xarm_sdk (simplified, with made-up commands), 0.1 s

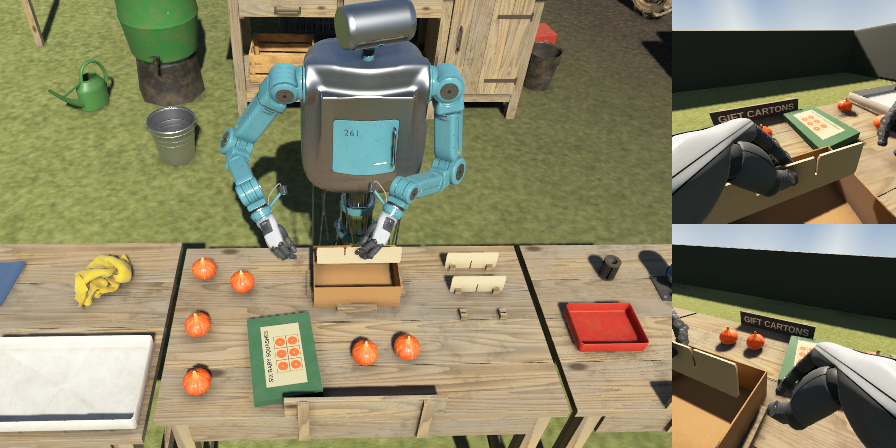R 373 -222 151, 0 57 -82, 100 0 0, 4, tips 15 33 124, 16 60 125, 6 43 74. L 378 -24 165, 0 -62 -79, -100 0 0, 0, tips 15 -42 124, 21 -55 125, 4 -55 125. Base. Camera 1632 -174 1468, -72 4 -69, 4 100 2
right.set_servo_cartesian([373.2, -221.8, 151.4, 180.0, -35.0, 89.8])
right.set_gripper_position(33)
right.move_thumb(15.0, 32.9, 124.1)
right.move_index(15.8, 59.9, 125.3)
right.move_middle(6.5, 43.5, 74.2)
left.set_servo_cartesian([378.0, -24.4, 165.4, -180.0, -38.0, -89.8])
left.set_gripper_position(0)
left.move_thumb(15.5, -41.6, 124.1)
left.move_index(20.8, -54.9, 125.3)
left.move_middle(3.8, -55.2, 124.7)
base.move(0.0, 0.0, 0.0)

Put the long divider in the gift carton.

right.set_servo_cartesian([373.2, -221.7, 151.6, 179.9, -35.0, 89.8])
right.set_gripper_position(31)
right.move_thumb(15.3, 33.8, 124.9)
right.move_index(16.0, 60.0, 125.8)
right.move_middle(6.4, 44.1, 73.7)
left.set_servo_cartesian([375.9, -30.0, 165.0, -180.1, -38.1, -89.9])
left.move_thumb(16.5, -52.0, 120.3)
left.move_index(20.3, -48.3, 122.7)
left.move_middle(4.1, -51.8, 123.1)
base.move(-0.2, -0.2, 0.0)
